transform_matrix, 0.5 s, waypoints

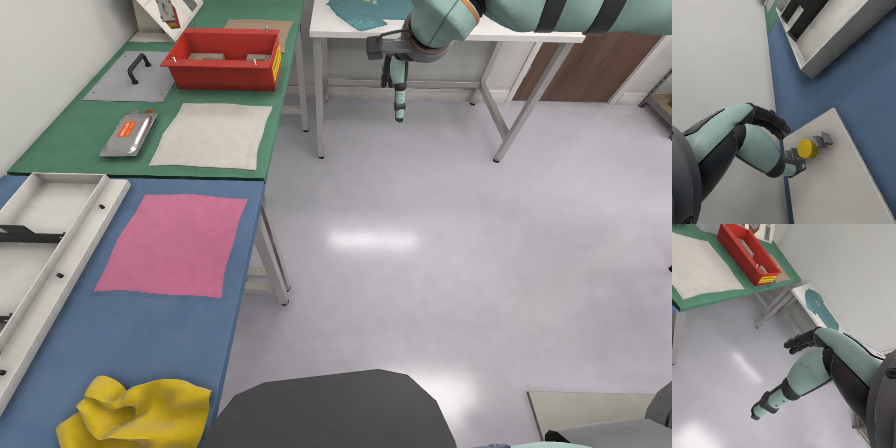R 555 -153 294, 0 0 -100, 100 0 0, 81, tips 13 -10 103, 18 89 104, 3 89 105. L 58 818 55, -4 15 -99, -97 -23 0, 40, tips 13 -13 104, 20 -66 105, 6 -66 105. Base. Camera 112 -6 577, 57 -7 -82, -11 -99 1
right matrix: 0.002 1.000 -0.002 0.555 1.000 -0.002 -0.002 -0.153 -0.002 -0.002 -1.000 0.294; gripper: 0.081; thumb: 0.013 -0.010 0.103; index: 0.018 0.089 0.104; middle: 0.003 0.089 0.105
left matrix: 0.222 -0.974 -0.035 0.058 -0.963 -0.225 0.151 0.818 -0.155 0.001 -0.988 0.055; gripper: 0.040; thumb: 0.013 -0.013 0.104; index: 0.020 -0.066 0.105; middle: 0.006 -0.066 0.105
base: 0.000 0.000 0.000

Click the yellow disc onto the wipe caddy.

right matrix: 0.002 1.000 -0.003 0.555 1.000 -0.002 -0.003 -0.153 -0.003 -0.003 -1.000 0.294
left matrix: 0.222 -0.974 -0.036 0.061 -0.963 -0.225 0.151 0.819 -0.155 0.001 -0.988 0.024; gripper: 0.025; thumb: 0.013 -0.021 0.104; index: 0.020 -0.056 0.105; middle: 0.006 -0.057 0.105
